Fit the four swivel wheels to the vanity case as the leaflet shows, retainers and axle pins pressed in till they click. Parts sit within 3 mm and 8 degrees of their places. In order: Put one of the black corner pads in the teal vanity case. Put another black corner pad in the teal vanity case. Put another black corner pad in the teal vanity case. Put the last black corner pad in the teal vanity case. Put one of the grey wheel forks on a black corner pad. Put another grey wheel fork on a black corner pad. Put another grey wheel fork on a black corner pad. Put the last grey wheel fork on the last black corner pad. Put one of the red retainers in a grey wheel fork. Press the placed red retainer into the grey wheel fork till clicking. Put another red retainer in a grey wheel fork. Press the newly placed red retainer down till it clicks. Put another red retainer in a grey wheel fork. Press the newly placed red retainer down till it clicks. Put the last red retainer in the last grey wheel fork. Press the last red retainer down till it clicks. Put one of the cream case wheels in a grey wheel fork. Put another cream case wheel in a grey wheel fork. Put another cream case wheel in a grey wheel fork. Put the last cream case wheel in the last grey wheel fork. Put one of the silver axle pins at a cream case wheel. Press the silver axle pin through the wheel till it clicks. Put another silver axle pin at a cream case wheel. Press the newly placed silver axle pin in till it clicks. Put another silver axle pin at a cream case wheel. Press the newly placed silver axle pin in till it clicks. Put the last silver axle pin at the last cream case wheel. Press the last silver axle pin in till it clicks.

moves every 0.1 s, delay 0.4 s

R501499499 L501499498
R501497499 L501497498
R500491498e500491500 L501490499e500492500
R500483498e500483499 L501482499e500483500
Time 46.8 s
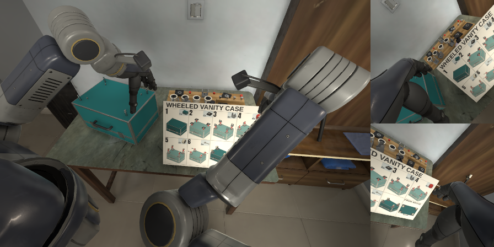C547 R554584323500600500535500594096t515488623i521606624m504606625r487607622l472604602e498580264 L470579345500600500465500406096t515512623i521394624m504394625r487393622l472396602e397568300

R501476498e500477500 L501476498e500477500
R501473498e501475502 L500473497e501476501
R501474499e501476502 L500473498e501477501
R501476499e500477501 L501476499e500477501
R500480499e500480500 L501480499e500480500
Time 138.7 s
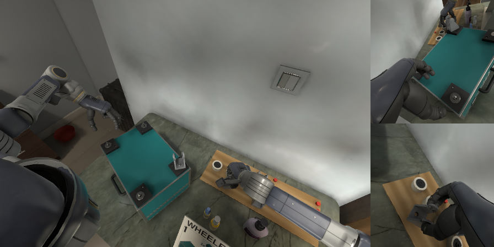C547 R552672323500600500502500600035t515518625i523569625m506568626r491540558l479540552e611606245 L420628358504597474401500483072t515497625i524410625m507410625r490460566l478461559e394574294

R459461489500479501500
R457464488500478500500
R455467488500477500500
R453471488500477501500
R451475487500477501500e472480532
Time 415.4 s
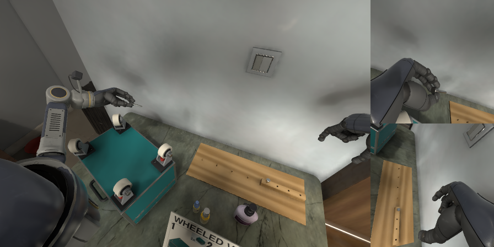C547 R608596312500600500441500581048t515504624i515590625m506544574r490540566l479539559e627583226 L441612377590541489494486401006t515466624i524445625m505444625r490457556l478458551e409613284

L464503495497493494500
L478502496498495496500
L490501498
hold
hold
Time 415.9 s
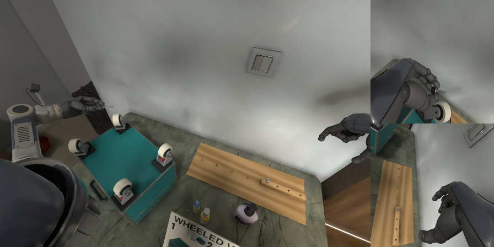C547 R608596312500600500441500581048t515504624i515590625m506544574r490540566l479539559e627583226 L411614374597523507512476404006t515466624i524445625m505444625r490457556l478458551e405610280

hold
hold
hold
L502499498
hold
hold
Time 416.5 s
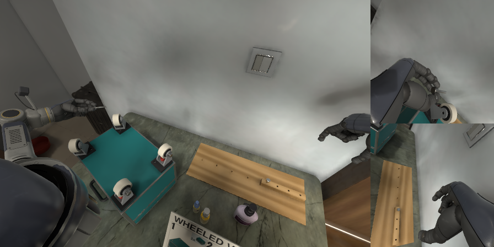C547 R608596312500600500441500581048t515504624i515590625m506544574r490540566l479539559e627583226 L405615374598519511516474405006t515466624i524445625m505444625r490457556l478458551e404609280

hold
L501504494500501499500
L501510488
L502516481501501498500
L503518478501501498500
L504516481500501498500
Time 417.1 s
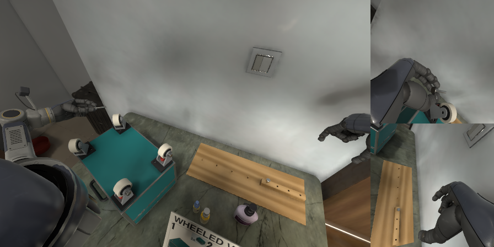C547 R608596312500600500441500581048t515504624i515590625m506544574r490540566l479539559e627583226 L405615373598519511516474405006t515466624i524445625m505444625r490457556l478458551e404609280

L506512486
L508507493500501499500
L510502498
L507499500i497510496m500511494
hold
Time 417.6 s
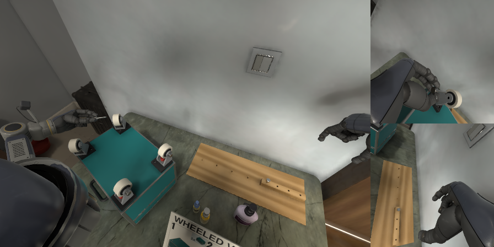C547 R608596312500600500441500581048t515504624i515590625m506544574r490540566l479539559e627583226 L407623365598516509513474404006t515466624i524445625m505444625r490457556l478458551e407615274

hold
hold
L501499500501501501500
L503498501501502501500
L504498501
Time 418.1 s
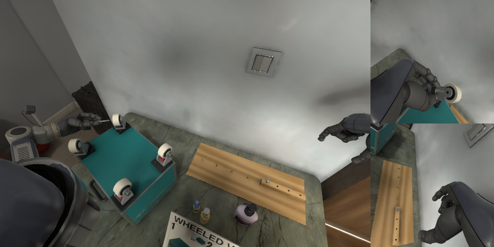C547 R608596312500600500441500581048t515504624i515590625m506544574r490540566l479539559e627583226 L410625364598515508512474404006t515466624i524446625m505445625r490457556l478458551e410617273

L504499500
L503500499
L503500499
L503500499
L504500499
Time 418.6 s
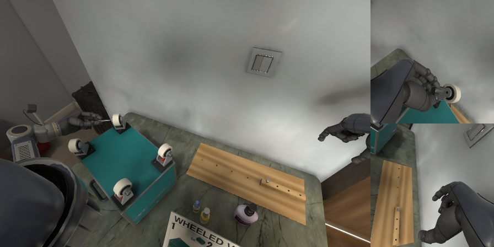C547 R608596312500600500441500581048t515504624i515590625m506544574r490540566l479539559e627583226 L411625364598516507511475404006t515467624i524446625m505445625r490457556l478458551e409617274

L504499500
L504499500
L504499499
L504499499
L504499499
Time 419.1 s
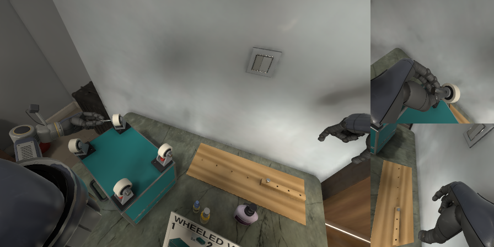C547 R608596312500600500441500581048t515504624i515590625m506544574r490540566l479539559e627583226 L412625364598516507511474404006t515467624i524446625m505445625r490457556l478458551e410618273

L504499500
L504499500
L503499499
L502499499
hold
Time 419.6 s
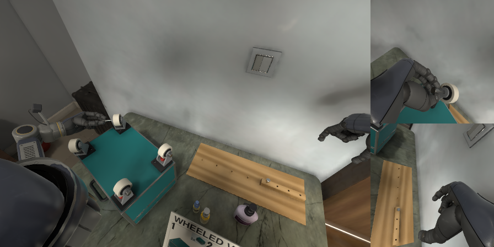C547 R608596312500600500441500581048t515504624i515590625m506544574r490540566l479539559e627583226 L415625365598516507511474404006t515467624i524446625m505445625r490457556l478458551e412619273

hold
Lt502487496i498507497m500507496
Lt501495499i499502499m500502499
Lt500501500i500499500m500499500
Lt500502500i500498500m500498500
Lt500503500i500497500m500497500
Lt500504500i500496500m500496500
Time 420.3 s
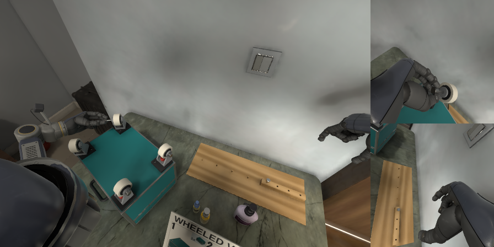C547 R608596312500600500441500581048t515504624i515590625m506544574r490540566l479539559e627583226 L416625365598516507511474404006t515467624i524446625m505445625r490457556l478458551e412620273

Lt500511500i500485500m500485500r500500503l500501504
Lt500518500i500478500m500479500r500501504l500501503
Lt501524500i500474500m501474500r500502507l501502506
Li500480500m501481500r500501504l500500503
Lt500510500r500499503l500500503
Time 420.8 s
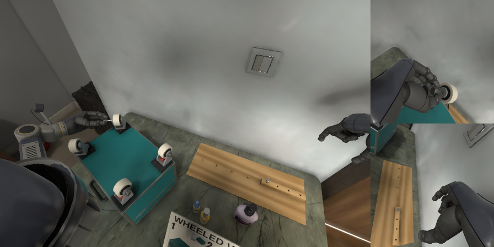C547 R608596312500600500441500581048t515504624i515590625m506544574r490540566l479539559e627583226 L416625365598516507511474404014t514471624i524442625m505441625r490457556l478458551e412620273

Lt500503500r500500502l500500502
Lr500500502
hold
L499498498500500501500r500501501l501500501
L494495498501501501500r500501501e492494500
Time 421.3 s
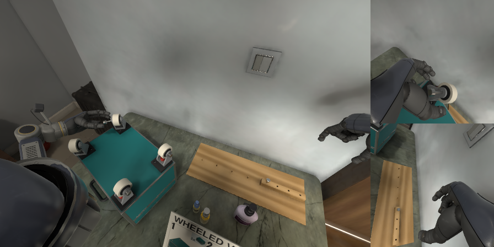C547 R608596312500600500441500581048t515504624i515590625m506544574r490540566l479539559e627583226 L416625365598516507511474404070t515496624i524411625m506411625r490459563l478460557e412620273

L490491498503503503500r500501501
L492490498507506508500l500501501
L498490499512510513500r500500501
L502491500516513516500
L503490500517514518500
L504490499517515518500
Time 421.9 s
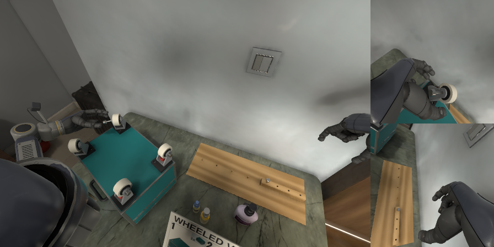C547 R608596312500600500441500581048t515504624i515590625m506544574r490540566l479539559e627583226 L414623364598518505509476403072t515497624i524410625m506410625r490460565l479460559e409617273

L505490498517515518500
L505491498517514518500
L505491498518514519500
L506492497518515519500e494491503
L507493497517515518500
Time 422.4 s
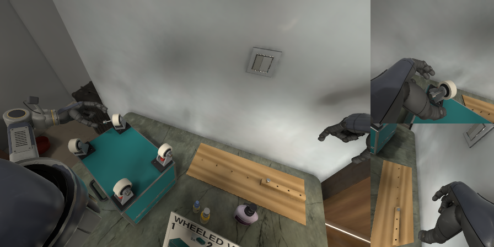C547 R608596312500600500441500581048t515504624i515590625m506544574r490540566l479539559e627583226 L414619364588547492489504401072t515497624i524410625m506410625r490460566l479461560e405611278

L507493497517514518500
L508495496517514518500
L508495495517514518500
L509495495517514518500
L509496495517515518500e498500496
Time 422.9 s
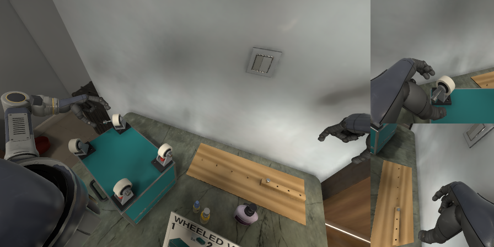C547 R608596312500600500441500581048t515504624i515590625m506544574r490540566l479539559e627583226 L416616363563577491457525413072t515497624i524410625m506410625r490460566l479461560e402607281

L510497495517515518500e498500495
L510498494517514518500
L510498493517514518500
L511499493517515518500
L511499494516515517500
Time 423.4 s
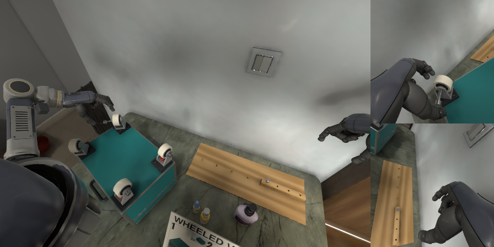C547 R608596312500600500441500581048t515504624i515590625m506544574r490540566l479539559e627583226 L419615362532595506427529438072t515497624i524410625m506410625r490460566l479461560e402607280

L510500494515513516500
L509501494515512515500
L507501495512510512500e501505492
L505500496508507508500
L502499498504503504500
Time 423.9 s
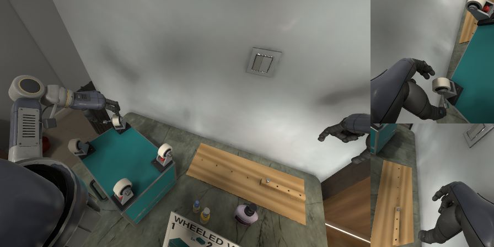C547 R608596312500600500441500581048t515504624i515590625m506544574r490540566l479539559e627583226 L424614361504595532406514469072t515497624i524410625m506410625r490460566l479461560e403610276

hold
hold
hold
Lt500501500i499497500m500505499
Lt500506500i496492500m499525490
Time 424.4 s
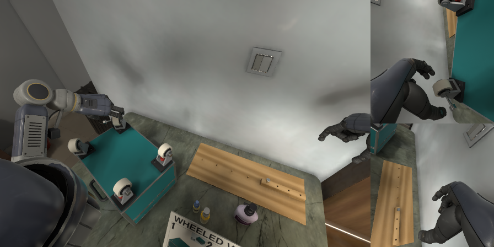C547 R608596312500600500441500581048t515504624i515590625m506544574r490540566l479539559e627583226 L427614360492586550401500485072t515497624i524410625m506410625r490460566l479461560e404612272

Lt500511499i493488499m499539473
Lt500513498i493488498m500537457
hold
hold
Lt500502500i499499500m500502493
Lm500501494
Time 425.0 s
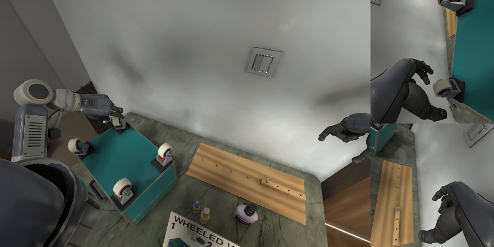C547 R608596312500600500441500581048t515504624i515590625m506544574r490540566l479539559e627583226 L427614360492586550401500485069t515503624i520402625m504436613r490460566l479461560e404612272

Lm500500495
hold
L500501499t500494501i500504501
L499505502i500505501
L498511505t500496501i500504501
